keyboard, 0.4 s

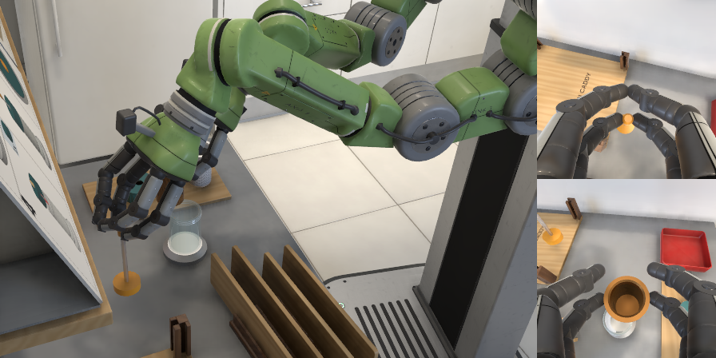R -110 676 877, -64 65 -40, -54 0 84, 43, tips 18 -29 146, 18 30 146, -18 32 147, -18 -32 147. L -149 626 676, -53 75 -41, -61 0 79, 0, tips 18 8 146, 18 -6 146, -18 -10 147, -18 14 147. Camera 865, 4 63 78, 100 -6 0

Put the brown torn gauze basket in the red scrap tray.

R> a89 f2 w32 e7 middle 0 -2 0 ring 0 1 0
